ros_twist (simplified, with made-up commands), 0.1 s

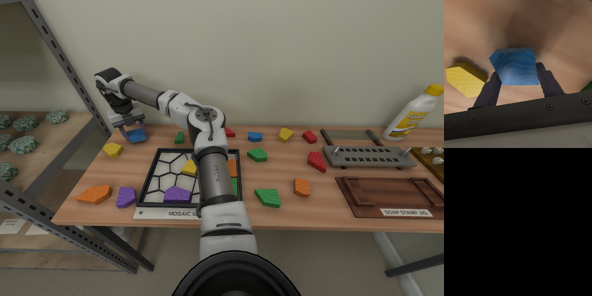R 708 457 42, 1 0 -100, 69 -72 1, 58. Base. Camera 250 16 503, 69 13 -71, 19 -98 0

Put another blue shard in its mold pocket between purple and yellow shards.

twist: {linear: {x: -0.098, y: -0.151, z: 0.070}, angular: {x: -0.01, y: 0.08, z: -0.44}}
gripper: {position: 0.054}
cmd_vel: {linear: {x: 0.000, y: 0.000}, angular: {z: 0.00}}
